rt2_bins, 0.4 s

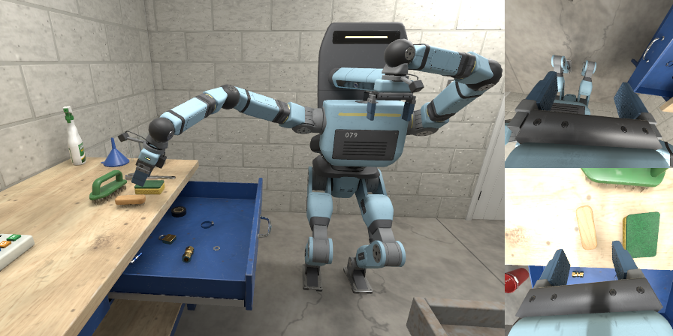R 628 -860 260, 7 -45 -89, -99 -16 1, 70. L 578 -90 462, 0 0 -100, 0 -100 0, 94. Camera 1458 -435 616, -93 -7 -35, -7 100 0

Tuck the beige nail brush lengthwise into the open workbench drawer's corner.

0 130 125 126 128 128 131 65 128 128 128 128 128 128 0
